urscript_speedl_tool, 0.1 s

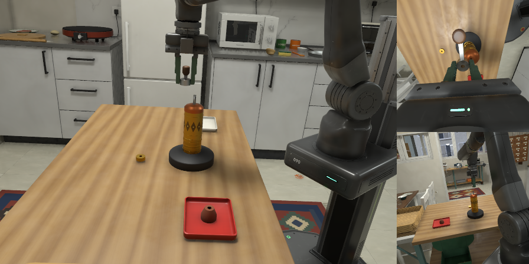R -24 207 852, 0 100 -2, 100 0 1, 29. Camera 452, 2 39 92, 100 -6 0

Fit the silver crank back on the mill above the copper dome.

speedl(in_tool([-0.037, 0.079, 0.045, 0.03, 0.04, 0.02]), a=5)
rq_move(255)
